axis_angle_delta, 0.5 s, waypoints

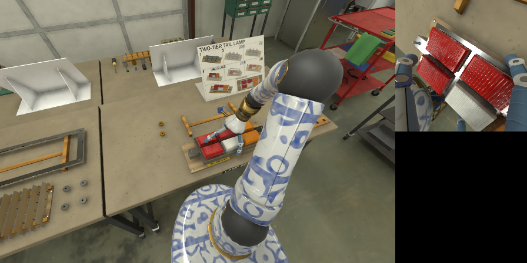R 405 -92 912, -4 45 -89, 11 -88 -45, 142, tips 0 -91 141, 79 46 141, -79 46 141. Base. Camera 12 131 1548, 59 -16 -79, -26 -97 0

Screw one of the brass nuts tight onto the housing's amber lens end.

position: 0.1 -0.5 5.4; rotation: -0.99 -0.12 -0.01 14.7; thumb: 0.0 0.0 0.0; index: -0.1 0.0 0.0; middle: 0.1 0.0 0.1
base: 0.0 0.0 0.0
